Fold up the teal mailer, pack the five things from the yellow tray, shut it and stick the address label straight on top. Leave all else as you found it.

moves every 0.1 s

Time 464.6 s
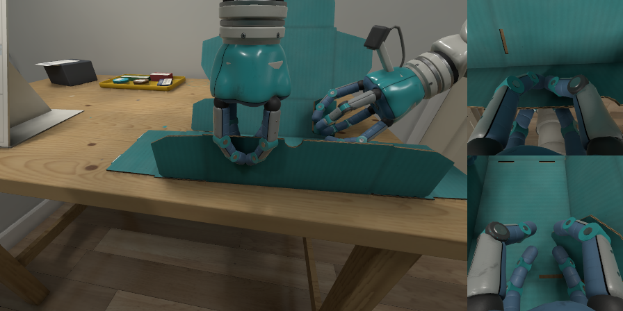C533 R541536328421561509551555566030t500478623i524500624m500521623r479500623e619502263 L504534305501600500581499559001t500506621i507500622m500492621r493500622e432473310 E509533

R546495496
R551500498i494500498e519491483
R553505498i485500496
R550509494i478500495
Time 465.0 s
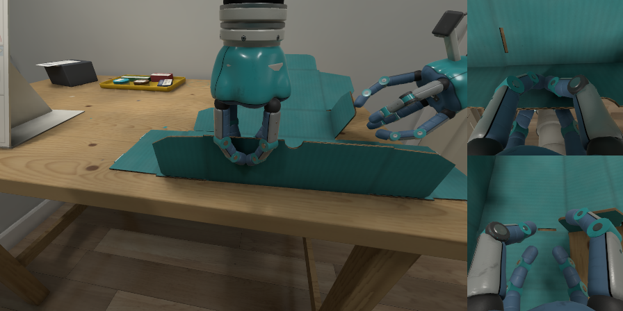C533 R561533327421560510550555567030t500478624i535500626m500522623r479500623e627498256 L504534305500600501581499559001t500506621i507500622m500492621r493500622e432473311 E509533

R538511477i475500493
R525505461i486500496
R519501450i499500500
R515500447i505500502
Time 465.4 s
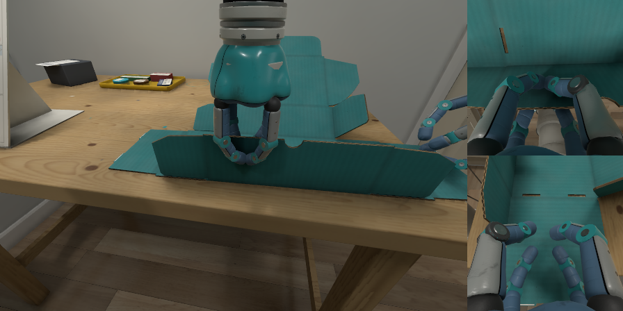C533 R572536310422562509551555566030t500478624i517500621m500522623r479500623e637496241 L504534305500600500581499559001t500506621i507500622m500492621r493500622e432473310 E509533

R510498446500500500500
R503497447
R491503457e510486469
R479510469e504495484
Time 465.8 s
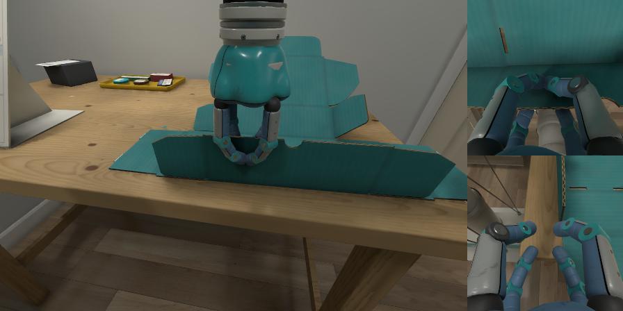C533 R572536290422562509551555566030t500478624i521500623m500522623r479500623e645489223 L504534305500600501581499559001t500506621i507500622m500492621r493500622e432473310 E509533

R470509486
R468504501
R477501521
R488501537
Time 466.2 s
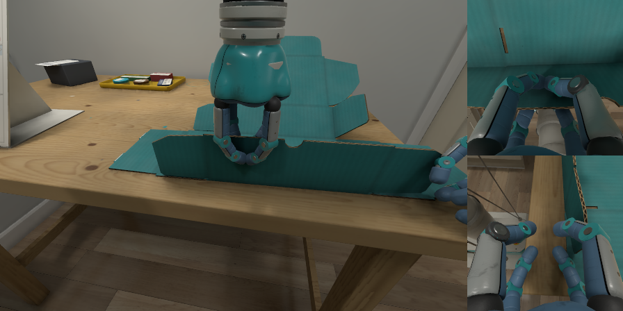C533 R561539293422562509551556566030t500478624i521500623m500522623r479500623e643493227 L504534305500600501581499559001t500506621i507500622m500492621r493500622e432473310 E509533

R494503545
R492504545
R484506541i502500501
R475506536
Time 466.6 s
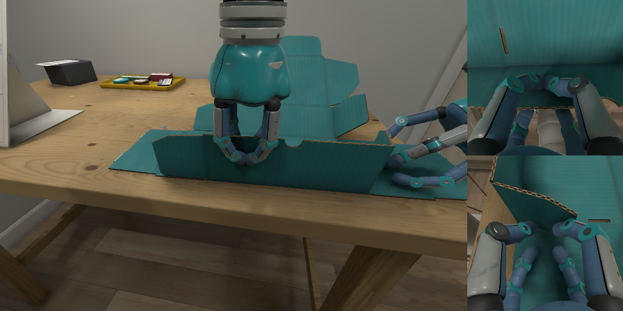C533 R555541311422562508551556566030t500478624i521500623m500522623r479500623e635500243 L504534305500600500581499559001t500506621i507500622m500492621r493500622e432473310 E509533

R466504526
R459501517
R455499509
R455499504
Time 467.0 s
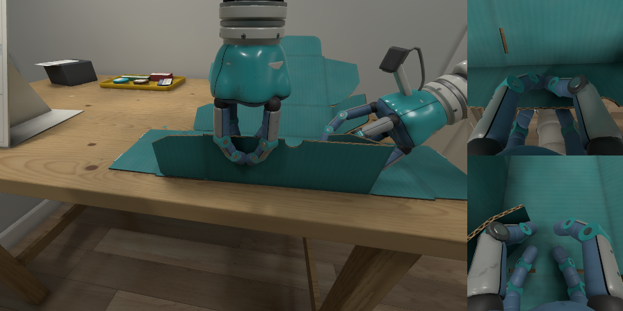C533 R537542317422562508551555566030t500478623i522500623m500522623r479500623e625504255 L504534305500600500581499559001t500506621i507500622m500492621r493500622e432473310 E509533

R460499500
R469499499
R483500499
R494500499
